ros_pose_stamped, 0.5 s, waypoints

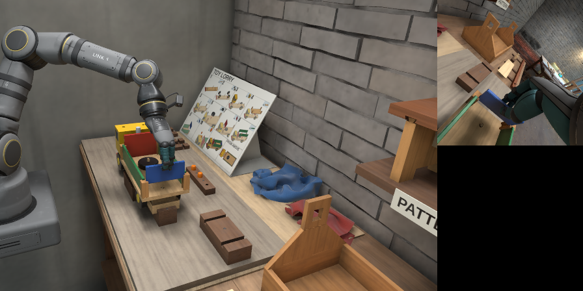R 415 -200 180, 1 -1 -100, -9 -100 1, 2, tips 13 29 104, 20 43 106, 5 44 104. Camera 147 -914 576, 45 79 -41, 88 -47 6
pose: {position: {x: 0.4152, y: -0.2000, z: 0.1797}, orientation: {x: 0.999, y: -0.046, z: 0.005, w: 0.003}}
gripper: {position: 0.0018}
thumb: {thumb_x: 0.0127, thumb_y: 0.0291, thumb_z: 0.1036}
index: {index_x: 0.0205, index_y: 0.0430, index_z: 0.1056}
middle: {middle_x: 0.0051, middle_y: 0.0440, middle_z: 0.1038}

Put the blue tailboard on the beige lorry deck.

pose: {position: {x: 0.4154, y: -0.2001, z: 0.1590}, orientation: {x: 0.999, y: -0.046, z: 0.015, w: 0.003}}
gripper: {position: 0.0000}
thumb: {thumb_x: 0.0149, thumb_y: 0.0379, thumb_z: 0.1010}
index: {index_x: 0.0188, index_y: 0.0375, index_z: 0.1036}
middle: {middle_x: 0.0048, middle_y: 0.0398, middle_z: 0.1016}
